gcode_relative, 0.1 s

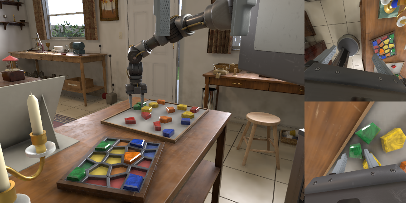R 386 -724 35, 0 0 -100, -99 -12 0, 53. L 401 148 418, 0 0 -100, 49 -87 0, 110. Base. Camera 506 419 406, -17 -94 -29, -98 18 0

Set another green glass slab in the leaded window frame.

T1 G91 G1 X0.4 Y-0.1 Z-0.5 A0.0 B0.0 C0.0 S12.7
